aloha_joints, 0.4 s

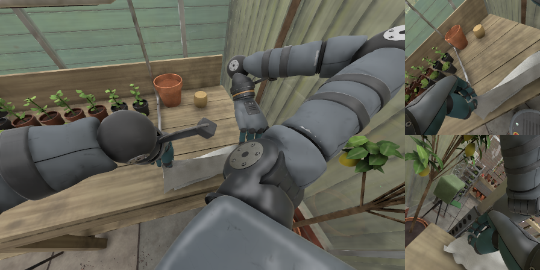R joints 45 127 -60 121 140 -108 -139, 93 -355 131, -15 14 -98, -71 68 20, 0, tips 15 45 121, 21 58 125, 4 58 123, -12 56 122, -28 58 109. L joints 117 -7 -92 108 87 -68 77, 262 -172 132, -12 11 -99, -71 68 16, 0, tips 17 -46 121, 21 -59 125, 4 -57 123, -12 -55 122, -28 -57 109. Torso joints 690. Camera 93 -69 467, 34 -55 -77, -85 -52 0
[2.047, -0.126, -1.606, 1.888, 1.512, -1.189, 1.345, 0.00, 0.017, -0.046, 0.121, 0.021, -0.059, 0.125, 0.004, -0.057, 0.123, -0.012, -0.055, 0.122, -0.028, -0.057, 0.109, 0.779, 2.215, -1.045, 2.111, 2.437, -1.880, -2.429, 0.00, 0.015, 0.045, 0.121, 0.021, 0.058, 0.125, 0.004, 0.058, 0.123, -0.012, 0.056, 0.122, -0.028, 0.058, 0.109, 0.690]

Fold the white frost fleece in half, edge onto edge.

[1.860, -0.187, -1.629, 1.803, 1.328, -1.250, 1.349, 0.00, 0.017, -0.054, 0.117, 0.021, -0.051, 0.122, 0.004, -0.056, 0.123, -0.012, -0.055, 0.122, -0.028, -0.057, 0.109, 0.731, 2.057, -1.066, 1.965, 2.330, -1.857, -2.471, 0.00, 0.017, 0.054, 0.117, 0.020, 0.050, 0.122, 0.004, 0.057, 0.123, -0.012, 0.056, 0.122, -0.027, 0.057, 0.109, 0.690]
